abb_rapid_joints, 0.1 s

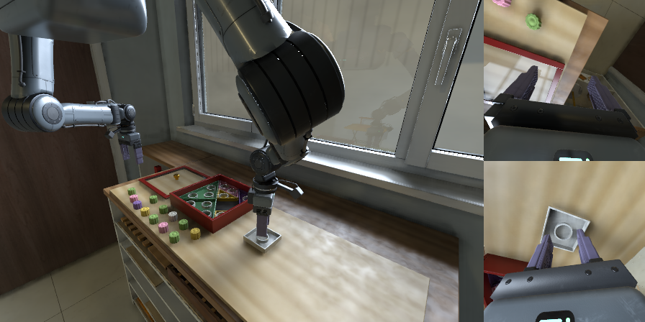R joints -14 43 -23 97 -53 -50 -26, 249 -326 802, 0 0 -100, -94 -34 0, 46. L joints -20 -10 27 110 -11 -88 -18, 270 359 870, 0 0 -100, 0 100 0, 94. Torso joints 607. Base. Camera -236 -567 1206, 79 51 -35, 55 -84 1
T_ROB_R: MoveAbsJ [-14.2,43.1,-22.6,97.4,-53.3,-49.7,-26.0], vmax, fine, tool0;
T_ROB_R: g_MoveTo 46.2;
T_ROB_L: MoveAbsJ [-20.3,-10.4,27.2,110.4,-11.1,-87.6,-17.8], vmax, fine, tool0;
T_ROB_L: g_MoveTo 94.0;
Set_torso [606.9];
Set_base [0.0,0.0,0.0];

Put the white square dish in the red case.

T_ROB_R: MoveAbsJ [-13.7,42.6,-23.5,95.8,-51.5,-49.3,-27.7], vmax, fine, tool0;
Set_base [0.1,0.1,0.0];
